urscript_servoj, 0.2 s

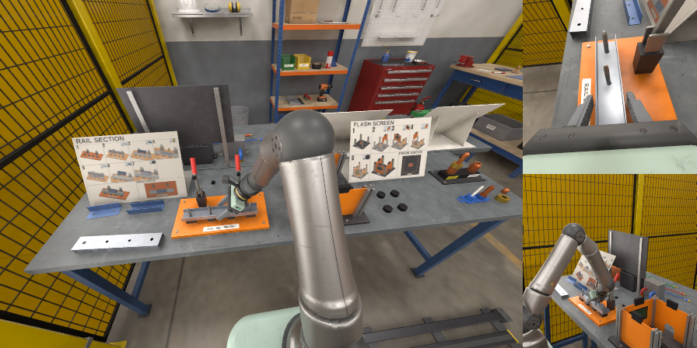R joints -9 31 2 117 68 47 46, 485 239 58, 1 71 -71, 100 -2 -1, 56. Torso joints 460. Base. Camera 15 138 659, 74 -10 -67, -14 -99 0
servoj([-0.1565, 0.5331, 0.0288, 2.0415, 1.1922, 0.8275, 0.8079])
rq_move(126)
set_torso([0.460])
set_base([0.000, 0.000, 0.0000])

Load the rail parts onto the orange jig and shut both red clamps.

servoj([-0.1680, 0.4875, 0.0210, 2.0358, 1.1567, 0.8482, 0.8715])
set_base([0.000, 0.000, -0.0001])
